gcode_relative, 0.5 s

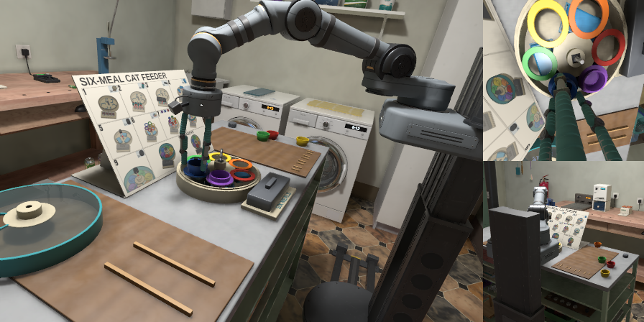R 594 382 83, 0 1 -100, -88 -48 0, 56. Base. Camera 218 1019 409, 33 -86 -39, -90 -41 13

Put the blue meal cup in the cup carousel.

G91 G1 X0.1 Y-0.4 Z-11.2 A-0.1 B-0.1 C-0.1 S53.9
